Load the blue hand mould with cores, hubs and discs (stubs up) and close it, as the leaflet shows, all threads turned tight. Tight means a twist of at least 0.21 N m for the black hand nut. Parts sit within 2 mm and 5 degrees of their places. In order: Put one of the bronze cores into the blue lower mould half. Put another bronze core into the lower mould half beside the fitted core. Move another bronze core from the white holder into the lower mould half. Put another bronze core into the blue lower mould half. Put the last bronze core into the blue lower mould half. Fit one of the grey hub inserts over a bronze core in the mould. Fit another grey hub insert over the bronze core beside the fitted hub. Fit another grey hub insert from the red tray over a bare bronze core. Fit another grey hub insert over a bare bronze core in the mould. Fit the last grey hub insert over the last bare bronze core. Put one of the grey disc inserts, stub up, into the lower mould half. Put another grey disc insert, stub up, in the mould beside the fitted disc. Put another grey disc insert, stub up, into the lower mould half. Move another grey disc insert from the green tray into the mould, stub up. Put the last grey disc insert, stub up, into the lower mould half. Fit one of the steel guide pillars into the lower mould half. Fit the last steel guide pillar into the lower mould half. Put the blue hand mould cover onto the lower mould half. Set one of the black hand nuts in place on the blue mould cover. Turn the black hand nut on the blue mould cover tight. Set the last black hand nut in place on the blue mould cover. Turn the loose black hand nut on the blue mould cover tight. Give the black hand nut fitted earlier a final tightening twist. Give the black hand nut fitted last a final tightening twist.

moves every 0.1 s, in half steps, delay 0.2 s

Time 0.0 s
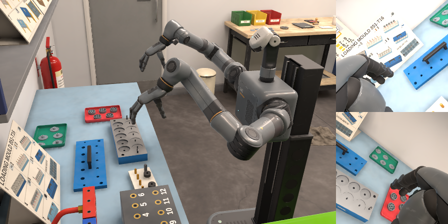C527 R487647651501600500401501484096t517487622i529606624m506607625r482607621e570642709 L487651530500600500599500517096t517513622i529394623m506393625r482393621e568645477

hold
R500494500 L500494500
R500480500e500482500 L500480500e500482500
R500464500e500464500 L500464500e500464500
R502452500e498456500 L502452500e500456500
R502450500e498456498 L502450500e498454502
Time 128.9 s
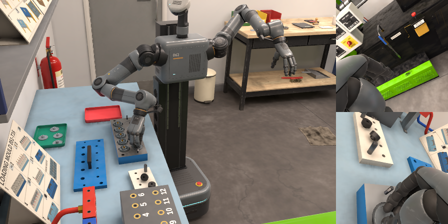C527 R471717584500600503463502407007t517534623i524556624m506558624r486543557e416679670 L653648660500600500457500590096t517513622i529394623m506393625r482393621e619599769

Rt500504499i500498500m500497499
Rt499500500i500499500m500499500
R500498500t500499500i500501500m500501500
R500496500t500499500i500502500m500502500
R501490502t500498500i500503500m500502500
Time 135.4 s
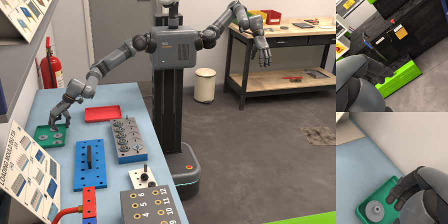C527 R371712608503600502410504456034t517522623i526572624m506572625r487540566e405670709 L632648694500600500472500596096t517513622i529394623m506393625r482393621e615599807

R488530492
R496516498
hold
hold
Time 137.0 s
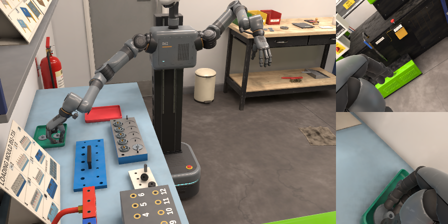C527 R367727604502600501407502463012t517532624i525562624m506559625r487540566e414672701 L632648694500600500472500596096t517513622i529394623m506393625r482393621e615599807

Ri500496501
R500496500i500496501
R500484500i500495500
R500466500t500503499i500498499m500499499
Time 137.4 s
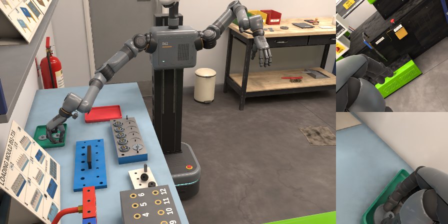C527 R367727604502600501407502463011t517532624i524558625m506560625r487540566e413672701 L632648694500600500472500596096t517513622i529394623m506393625r482393621e615599807

R503452500t501507498i500497498m500497498r500500499e482482507
R516434497m500497499r500500497
R533424493
R558440482i500497499r500500497
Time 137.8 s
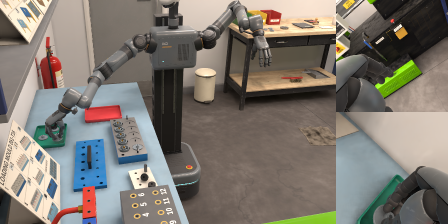C527 R368719604502600501407502463009t517532623i524556625m506559624r487540566e411670702 L632648694500600500472500596096t517513622i529394623m506393625r482393621e615599807

R582466476t501507499i500496499m500497499r500500497
R596484471500502500500
R599496474r500500497
R600500476502502499500
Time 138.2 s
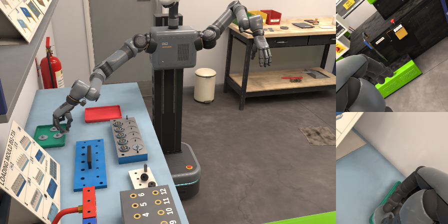C527 R382707600502600500407502463008t517533623i524556625m506558624r487540562e412669700 L632648694500600500472500596096t517513622i529394623m506393625r482393621e615599807

R601500480502502499500r500501498
R601502483
R602502487500502500500e536506478
R603500492r500501498
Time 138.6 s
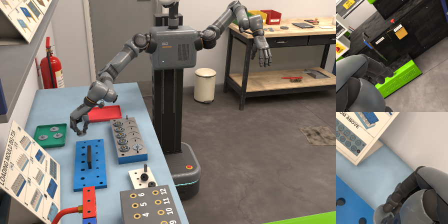C527 R405707595502600501407502465008t517533624i524556625m506558624r487540559e420671694 L632648694500600500472500596096t517513622i529394623m506393625r482393621e615599807

R601502496502502499500
R601502499502502499500
R601500502
R602502506500502500500
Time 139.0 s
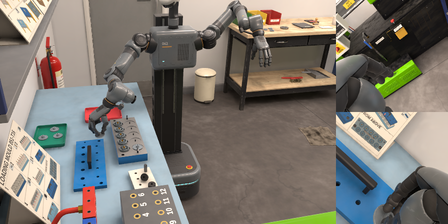C527 R427707593502600501406502466008t517533624i524556625m506558624r487542557e428673690 L632648694500600500472500596096t517513622i529394623m506393625r482393621e615599807

R601500509
R601500514e544506487
R599502516502502499500e543504490
R589510516e545506491
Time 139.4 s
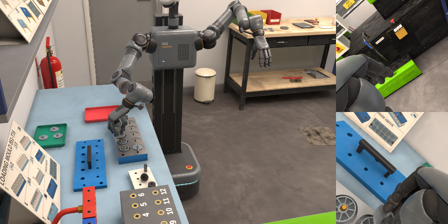C527 R450708595502600501406502467008t517533624i524556625m506558624r487542557e439676686 L632648694500600500472500596096t517513622i529394623m506393625r482393621e615599807

R573518515
R543522508500500500500
R515524503
R501514502
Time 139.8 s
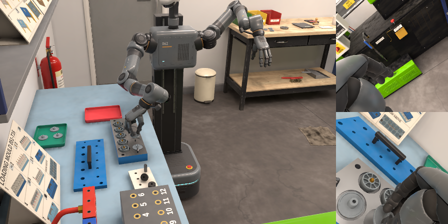C527 R468710598502600501405502468008t517533624i524556625m506558624r487542557e448677684 L632648694500600500472500596096t517513622i529394623m506393625r482393621e615599807

R500506500
R500500500
hold
hold
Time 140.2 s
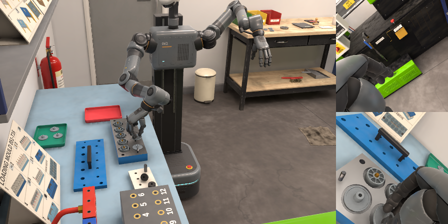C527 R469713598502600501405502468008t517533624i524556625m506558624r487542557e450679685 L632648694500600500472500596096t517513622i529394623m506393625r482393621e615599807

R497502500
R494506500501500502500
R492506499t500507498i500497499m500496498r500501500
R494504500
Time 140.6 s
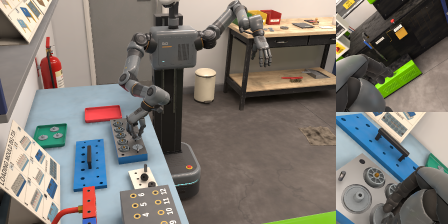C527 R468713598502600501405502468008t517533624i524556625m506558624r487542557e450679685 L632648694500600500472500596096t517513622i529394623m506393625r482393621e615599807

R494506500503500500500
R494506500
R497506500
R498510501
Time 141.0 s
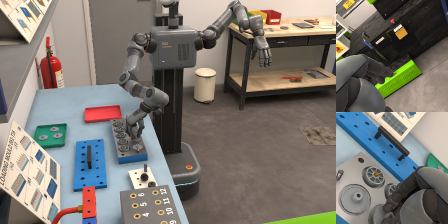C527 R467714598501600503405502468007t516533624i524556625m506558624r486543557e449679685 L632648694500600500472500596096t517513622i529394623m506393625r482393621e615599807

R498510501
R500510500
R500510500
R500508500
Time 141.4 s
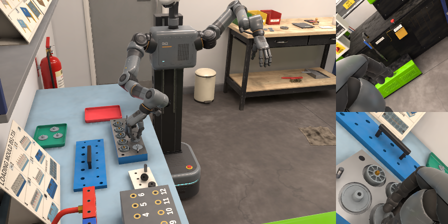C527 R467716598501600503405502468007t516533624i524556625m506558624r486543557e449679685 L632648694500600500472500596096t517513622i529394623m506393625r482393621e615599807

R500504500
hold
hold
Rt501503499i500498499m500498499
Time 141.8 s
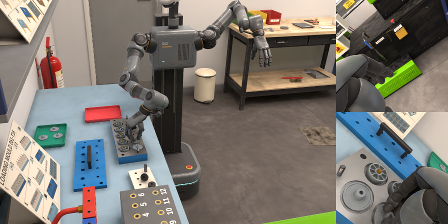C527 R467718598501600503405502468007t516533624i524556625m506558624r486543557e450680686 L632648694500600500472500596096t517513622i529394623m506393625r482393621e615599807

Rt501500500i500499500m500499500
R500498500t500499500i500501500m500501500
R500496500t500499500i500502500m500502500
R500488500t500498500i500503500m500503500
R500482500t500497500i500503500m500503500
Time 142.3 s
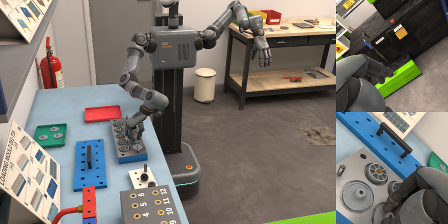C527 R467718598501600503405502468009t517532624i524556625m506559624r486543557e450680686 L632648694500600500472500596096t517513622i529394623m506393625r482393621e615599807

R500476500t500492500i501511500m500508500r500499504
R498470501t500494500m500508500r500498506
R487464500500498500500r500498507
R472462498500494500500r500499505
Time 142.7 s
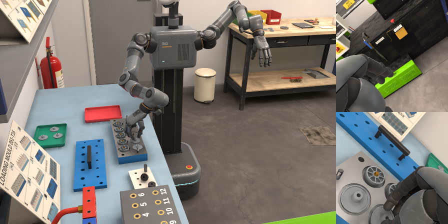C527 R467714598501600503405502468017t516528624i525561625m506563624r487542558e449679685 L632648694500600500472500596096t517513622i529394623m506393625r482393621e615599807

R444474492500482500500r500500504
R419490487500470500500e424496522
R402500486500464500500
R396500488499464498500
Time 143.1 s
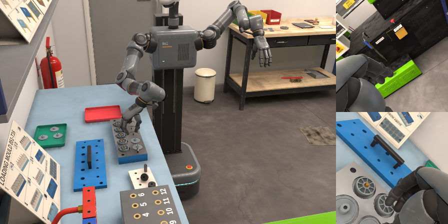C527 R460707597501600503408502462028t516524624i525569625m506569624r487540565e444677685 L632649694500600500472500596096t517513622i529394623m506393625r482393621e615599807

R396498491499464498500
R397498495499466498500
R398498500499466498500
R396500504498466501500e434480545
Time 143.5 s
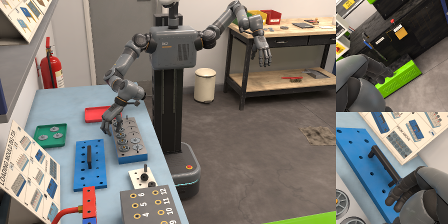C527 R438707595501600503422502438029t516524624i525569625m506569624r487541566e426676693 L632648694500600500472500596096t517513622i529394623m506393625r482393621e615599807

R396500507498466501500
R397500511499468498500
R398500515499474498500
R398498518500478500500
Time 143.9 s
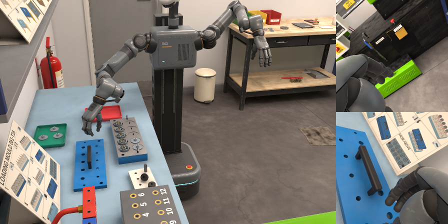C527 R415707595500600502441502420029t516524624i526569625m506569624r487541566e412672702 L632648694500600500472500596096t517513622i529394623m506393625r482393621e615599807

R397500521500482500500
R400502524500484500500
R401506528500486500500
R404508532500488500500
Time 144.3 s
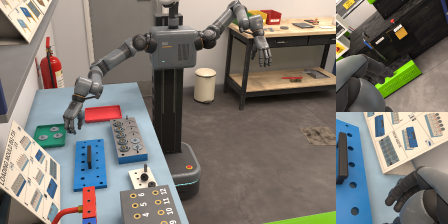C527 R392707599501600502456503410029t516524624i525569625m506569624r487541566e404668710 L632648694500600500472500596096t517513622i529394623m506393625r482393621e615599807

R405516536
R406522537498498501500
R407526539
R411528541500500500500
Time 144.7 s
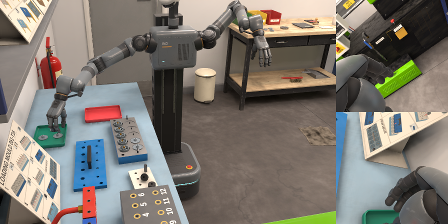C527 R370709606501600503464503407029t516524624i526569625m506569624r487541566e400665714 L632648694500600500472500596096t517513622i529394623m506393625r482393621e615599807

R422532537
R436536530
R463534515
R487528506
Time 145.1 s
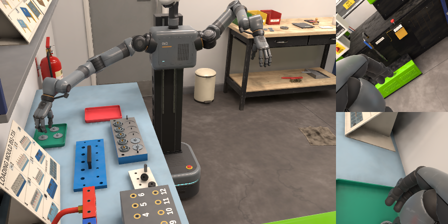C527 R351716615501600502464502407029t516524624i526569625m506569624r487541566e399664716 L632648694500600500472500596096t517513622i529394623m506393625r482393621e615599807

R497514503
R500504500
hold
hold
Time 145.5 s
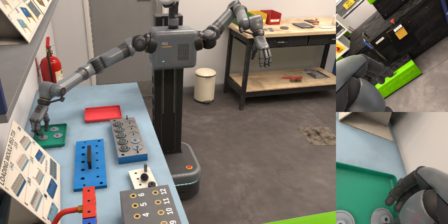C527 R346722617501600502464502407029t516524624i526569625m506569624r487541566e400665714 L632648694500600500472500596096t517513622i529394623m506393625r482393621e615599807

R497506503t500504500i500497500m500498500
R494512502t500506500i500495500m500496500
R496518501i500495500m500496500
R499520498t500505500i499495500m500496500
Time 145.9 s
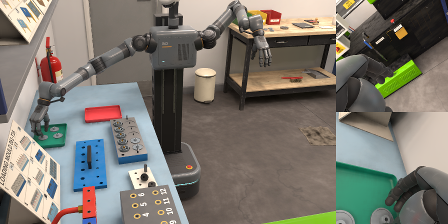C527 R346722617501600502464502407028t516525624i525568625m506569624r487541566e400665714 L632648694500600500472500596096t517513622i529394623m506393625r482393621e615599807

R502518499t500505500i499495500m500496500
R500512500t500505500i499494500m500496500
R498506501t500505500i499494500m500496500
Rt500505500m500496500
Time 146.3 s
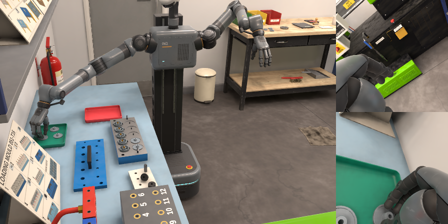C527 R345726617501600502464502407015t516531624i525562625m506564624r487541566e402666712 L632648694500600500472500596096t517513622i529394623m506393625r482393621e615599807

R500504500t500500499i500500499m500495500
R500502500t501504499i500497499m500499500
R500494500t501508497i500495498m500498498r500500499
R501482502t502513497i499493499m500497498r500500497
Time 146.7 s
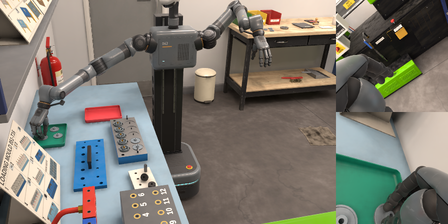C527 R345727617501600502464502407009t516534624i524558625m506560625r487541566e402666711 L632648694500600500472500596096t517513622i529394623m506393625r482393621e615599807

R509466498t501512496i499494498
R521456498t501509497r500500497
R552454490t500507498i500496498r500500497e478490536
R582460486t501507498i500497499
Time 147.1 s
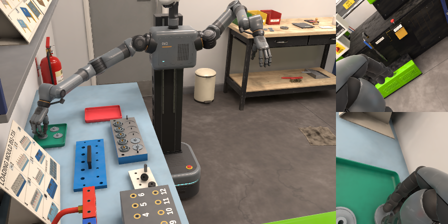C527 R346723617501600502464502407006t517536623i524557625m506561624r487541564e400666714 L632648694500600500472500596096t517513622i529394623m506393625r482393621e615599807

R598464483501498502500t501508498m500495498r500500497
R602468482t501510497i500496499r500500497
R605474482
R608480485i500495498m500494497r500501497
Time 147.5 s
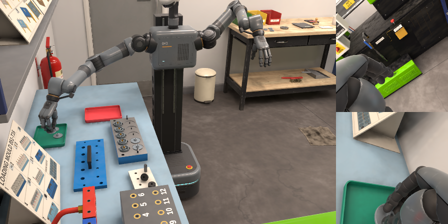C527 R361714614500600502464502407007t516536623i524556625m506561625r487541561e396665721 L632648694500600500472500596096t517513622i529394623m506393625r482393621e615599807

R607488488
R607494491502498499500
R609498492
R607500494500498500500t501510497i500496499r500501499
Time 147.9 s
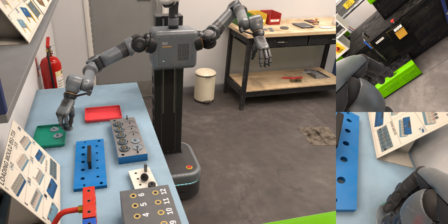C527 R385709611500600502465502407006t516536623i524556624m506560624r487542557e397667722 L632648694500600500472500596096t517513622i529394623m506393625r482393621e615599807

R608502495e513514484
R608500498
R609500502
R609500505
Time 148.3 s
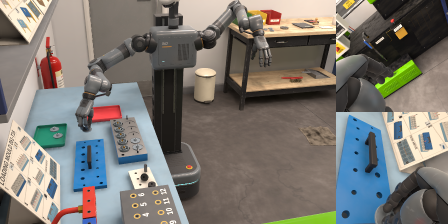C527 R409709609499600503466502406006t516536623i524556624m506560624r486542556e400670720 L632648694500600500472500596096t517513622i529394623m506393625r482393621e615599807

R609502505500498500500
R607502506
R607500509502498499500
R607500512e534516469
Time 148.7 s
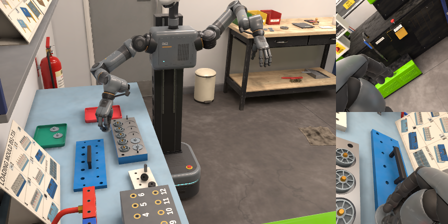C527 R433709610499600502466502406006t516536623i524556625m506560624r486543556e405675714 L632648694500600500472500596096t517513622i529394623m506393625r482393621e615599807

R597508513500498500500e534514472
R583516511
R552522506
R520524502
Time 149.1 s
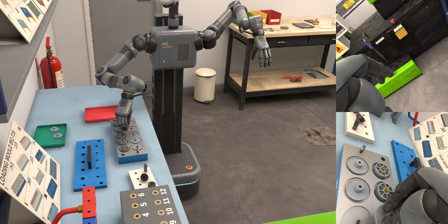C527 R456710612499600503467502405006t516536623i524556625m506560624r486543556e413679707 L632648694500600500472500596096t517513622i529394623m506393625r482393621e615599807

R503518500t501508498i500497499m500495498
Rt501507498i500498499m500496498
Rr500500501
hold
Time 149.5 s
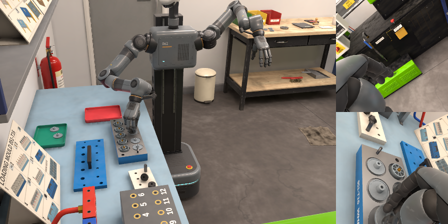C527 R463714613499600503468502405006t516536623i524556625m506560624r486543556e416682706 L632648694500600500472500596096t517513622i529394623m506393625r482393621e615599807

R501500502t500507498
R501502504500500497500
R501504504502500496500
R500506503
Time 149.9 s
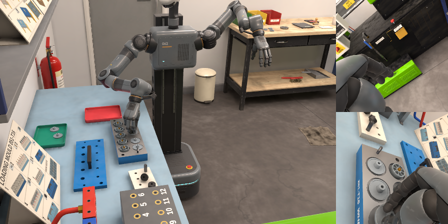C527 R464714613499600503468502405007t516535623i524556624m506560624r486543557e416682706 L632648694500600500472500596096t517513622i529394623m506393625r482393621e615599807

R500510500
R500510500
R500510500
R500510500
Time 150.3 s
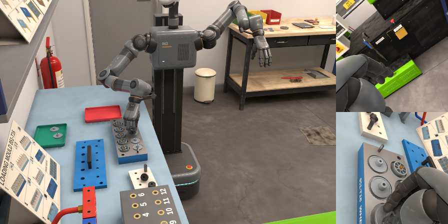C527 R464716614501600503468504405007t516536623i524556624m506561624r486543557e416683707 L632648694500600500472500596096t517513622i529394623m506393625r482393621e615599807

R500508500
R500506500
hold
hold
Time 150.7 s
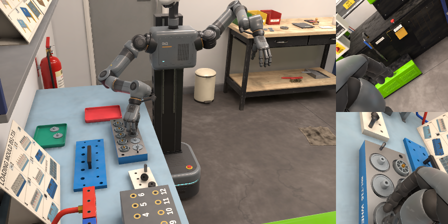C527 R464718614501600503468503405007t516536623i524556624m506561624r486543557e416683707 L632648694500600500472500596096t517513622i529394623m506393625r482393621e615599807

R500500500t501505499i500498500m500496499
R500498500t500502500i500499500m500499500
Rt500499500i500501500m500501500
R500496500t500499500i500501500m500501500
R500490500t500498500i500502500m500502500
R500482500t500498500i500503500m500502500
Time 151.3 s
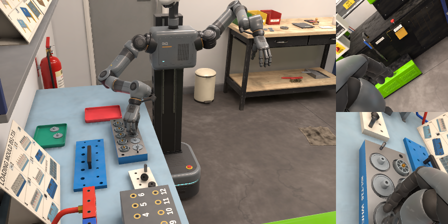C527 R464718614501600503468504405008t516534624i524556625m506561624r486543557e416683707 L632648694500600500472500596096t517513622i529394623m506393625r482393621e615599807

R500474500t500494500i501508500m500506500r500499501
R498470501t501492500i501510500m500508500r500499505
R483464501i501509500m500505500r500499505
R463460503r500499505
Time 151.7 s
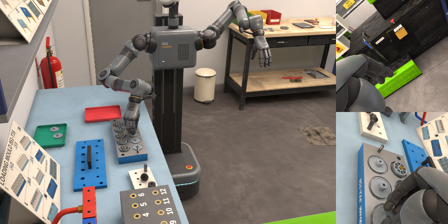C527 R464714614501600503468503405014t516532624i525560625m506564624r486542557e416682706 L632648694500600500472500596096t517513622i529394623m506393625r482393621e615599807

R434474506r500499505
R408492509r500499504e451476541
R398498510500498500500
R399498507
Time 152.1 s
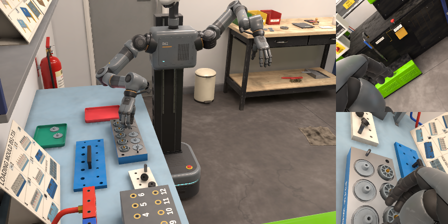C527 R456707614501600503468503405028t517525624i526569625m506570624r487541563e412679709 L632649694500600500472500596096t517513622i529394623m506393625r482393621e615599807

R399500507r500500501
R400500509
R400500509
R399498507
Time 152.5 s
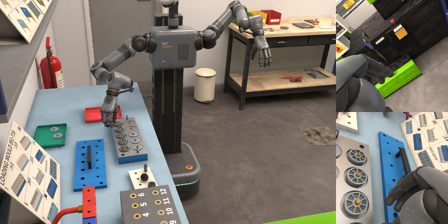C527 R433707616501600503468504405028t517525624i526569625m506570624r487540566e402674719 L632648694500600500472500596096t517513622i529394623m506393625r482393621e615599807

R399500507500498500500
R399500507
R400502508
R400504508498500501500
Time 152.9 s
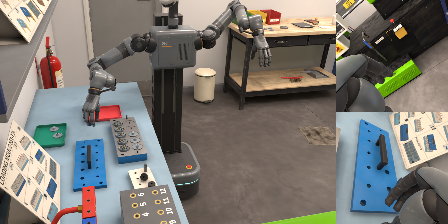C527 R410707618501600503469504405028t517525624i526569625m506570624r487540567e397671727 L632648694500600500472500596096t517513622i529394623m506393625r482393621e615599807

R401512507e489484515
R401518507
R401524507
R407534508
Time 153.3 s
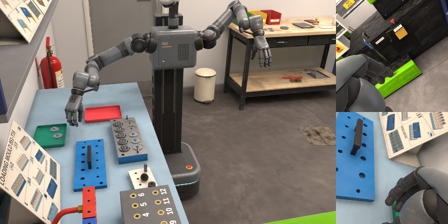C527 R388709620501600503470503405028t517525624i526569625m506570624r487540567e394668731 L632648694500600500472500596096t517513622i529394623m506393625r482393621e615599807

R419540506
R436542504
R463536503498498501500
R486526502
